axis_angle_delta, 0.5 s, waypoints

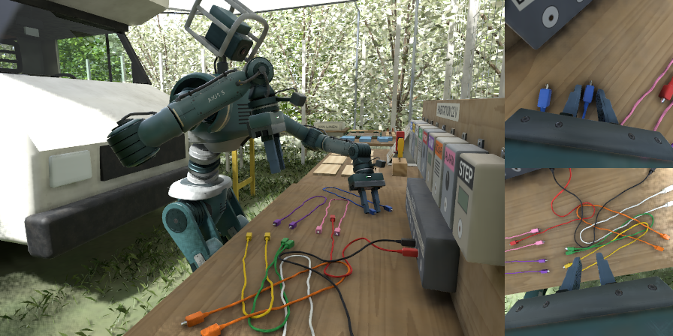R 327 -384 230, 21 0 -98, -1 -100 0, 28. L 532 54 15, 24 -44 -87, -87 -49 1, 28. Base. Camera 530 -1119 368, -33 93 -18, 94 33 -2

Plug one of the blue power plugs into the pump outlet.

left position: 0.0 0.1 -0.6; rotation: -0.99 0.02 0.12 0.3; gripper: 0.0
base: 0.0 0.0 0.0
